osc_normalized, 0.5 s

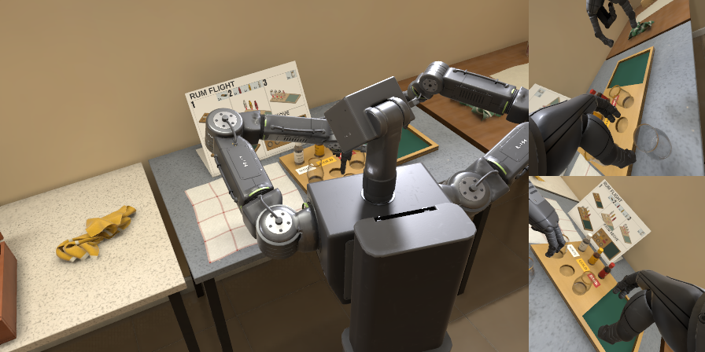R 497 -243 203, 0 0 -100, 86 50 0, 53, tips 13 6 104, 20 72 105, 5 72 105, -9 34 56, -18 33 50. L 426 -59 134, 0 0 -100, -88 47 0, 55, tips 12 -6 105, 20 -73 105, 5 -73 105, -8 -34 55, -18 -32 49. Base. Camera -596 297 991, 77 -8 -64, -18 -98 -9

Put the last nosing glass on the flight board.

[0.000, 0.000, 0.000, 0.000, 0.000, 0.000, -0.33, 0.000, 0.000, 0.000, 0.000, 0.000, 0.000, 0.000, 0.000, 0.000, 0.000, 0.000, 0.000, 0.000, 0.000, 0.000, -0.053, -0.032, -0.081, -0.015, 0.000, -0.023, -0.37, 0.000, 0.000, 0.000, 0.000, 0.000, 0.000, 0.000, 0.000, 0.000, 0.001, 0.003, 0.007, -0.002, -0.006, 0.007, 0.000, 0.000, 0.000]
